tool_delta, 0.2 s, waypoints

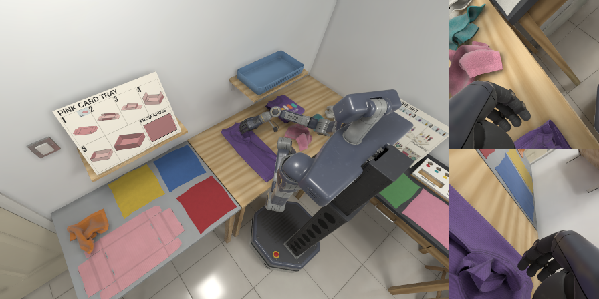R 169 1158 979, -39 90 20, -84 -26 -47, 42, tips 14 19 124, 21 75 125, 4 75 125, -13 76 121, -28 78 109. L 399 1162 750, -18 98 -5, -81 -17 -56, 42, tips 15 -19 124, 21 -75 125, 4 -75 125, -12 -76 121, -28 -77 110. Base. Camera 1225, 2 81 58, 100 -2 0

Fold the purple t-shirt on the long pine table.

R499495499506501516502t500500500i500501500m500501500r500500500l500501500 L500499501500500500501t500500500i500500500m500500500r500500500l500501500 B500500500
